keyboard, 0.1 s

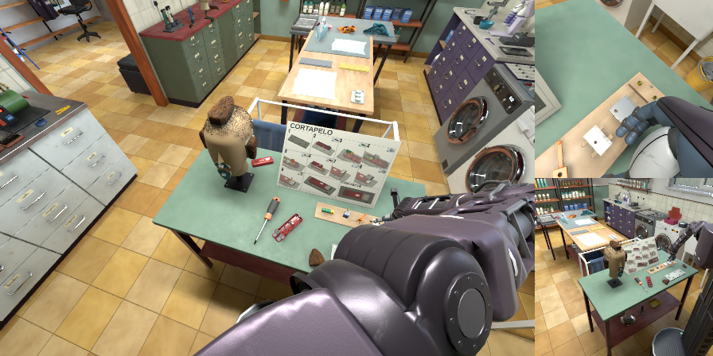R 435 715 323, -38 89 24, 91 40 -5, 41, tips 13 12 105, 20 66 105, 5 67 105, -8 34 55, -18 33 50. Base. Head -35 53. Camera 1652, 0 80 60, 100 0 0

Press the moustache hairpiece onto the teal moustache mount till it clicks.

> d14 f1 s18 k3 e3 l2
